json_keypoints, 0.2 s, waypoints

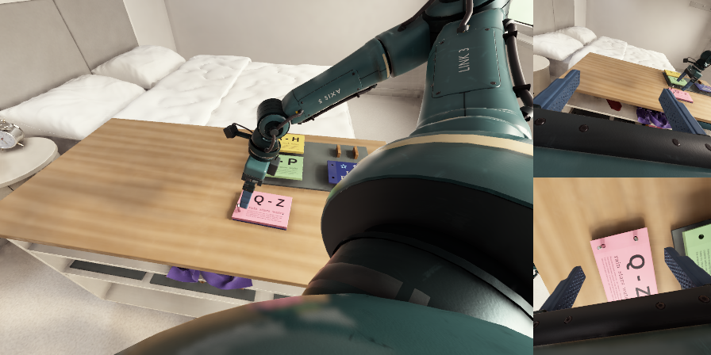R 396 -310 86, 22 14 -97, 53 -85 0, 110. L 390 371 311, 65 -76 -7, -76 -65 -1, 110. Base. Head -45 44. Camera 87 -58 500, 51 -51 -69, -71 -71 0
{"right": {"points": [369.7, -326.2, 202.0, 361.9, -254.8, 85.9, 430.8, -365.1, 86.3]}, "left": {"points": [311.6, 462.2, 319.2, 340.2, 329.1, 310.2, 438.9, 413.7, 311.5]}, "base": [0.0, 0.0, 0.000], "head": [-0.786, 0.767]}

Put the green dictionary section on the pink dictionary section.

{"right": {"points": [372.0, -332.1, 204.2, 365.6, -261.0, 87.9, 434.0, -371.6, 89.2]}, "left": {"points": [311.6, 462.2, 319.1, 340.2, 329.1, 310.1, 438.9, 413.6, 311.4]}, "base": [0.1, 0.0, 0.000], "head": [-0.784, 0.767]}
